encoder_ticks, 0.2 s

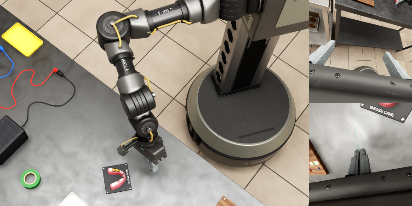R joints 103 92 -108 102 -61 -2 -16, 439 -608 47, 41 5 -91, -82 -42 -39, 1. L joints 81 42 -62 120 -61 4 -72, 505 74 216, 19 -76 -62, -90 -39 20, 110. Torso joints 748. Camera 934 -780 1578, -42 14 -90, 27 96 2
3219,3091,821,3211,1352,2020,1868,1,2971,2522,1348,3411,1352,2089,1231,110,748

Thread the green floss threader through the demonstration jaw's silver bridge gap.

3205,3113,820,3233,1399,1976,1998,5,2971,2522,1348,3410,1352,2090,1231,110,748
